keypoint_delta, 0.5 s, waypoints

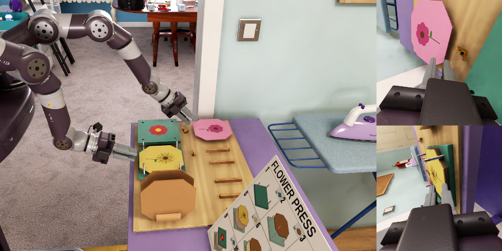R -165 683 871, 92 37 12, -36 93 -7, 13. L 32 688 1123, 68 72 9, -72 69 -9, 17. Base. Camera 739, 2 54 84, 100 -4 0

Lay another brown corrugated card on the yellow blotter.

R493499443506473503515475470 L500500500 B500500500
